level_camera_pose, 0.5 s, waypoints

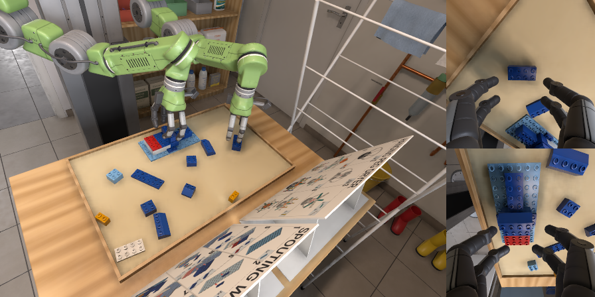R -110 520 565, -16 98 -13, 62 0 -78, 79, tips 19 -47 146, 18 49 147, -18 27 145, -18 -28 145. L 121 532 613, 0 100 0, -13 0 -99, 74, tips 18 45 147, 18 -45 147, -18 -44 147, -18 45 147. Base. Camera 1448, 11 71 69, 99 -15 0
R473630391484598487562500422079t500500500i500500500m500500500r500500500 L530633403500600500487500401074t500500500i500500500m500500500r500500500 B500500500

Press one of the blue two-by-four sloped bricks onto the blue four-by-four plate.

R478636385484598487562500422073t500502500i500495500m500516501r500484502 L531633403500600500487500401074t500499500m500499500
